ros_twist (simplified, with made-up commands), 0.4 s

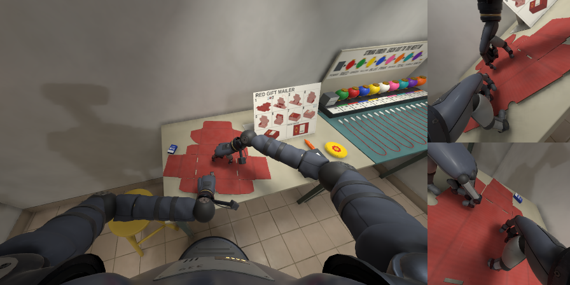R 533 -41 797, 2 0 -100, 17 99 1, 47, tips 12 5 124, 13 89 125, 6 44 71, -9 41 63, -21 40 57. L 394 13 789, 22 0 -98, -98 3 -22, 32, tips 17 -14 108, 16 -78 107, 6 -43 75, -10 -40 66, -21 -39 60. Base. Head 0 50. Camera 121 1 1442, 64 0 -76, 0 -100 0

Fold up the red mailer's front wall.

right_twist: {linear: {x: -0.001, y: 0.001, z: 0.000}, angular: {x: 0.00, y: 0.00, z: 0.00}}
right_gripper: {position: 0.050}
right_thumb: {thumb_x: 0.000, thumb_y: -0.002, thumb_z: 0.001}
right_index: {index_x: 0.000, index_y: 0.003, index_z: -0.001}
right_middle: {middle_x: 0.000, middle_y: 0.000, middle_z: 0.003}
right_ring: {ring_x: 0.000, ring_y: -0.002, ring_z: 0.002}
right_little: {little_x: -0.001, little_y: 0.000, little_z: 0.003}
left_twist: {linear: {x: 0.021, y: 0.000, z: 0.081}, angular: {x: -0.01, y: -0.54, z: 0.00}}
left_gripper: {position: 0.017}
left_thumb: {thumb_x: 0.000, thumb_y: -0.003, thumb_z: -0.002}
left_index: {index_x: 0.000, index_y: 0.000, index_z: 0.000}
left_middle: {middle_x: 0.000, middle_y: 0.000, middle_z: 0.000}
left_ring: {ring_x: 0.000, ring_y: 0.000, ring_z: 0.000}
left_little: {little_x: 0.000, little_y: 0.000, little_z: 0.000}
cmd_vel: {linear: {x: 0.000, y: 0.000}, angular: {z: 0.000}}
head: {pan: 0.00, tilt: 0.00}
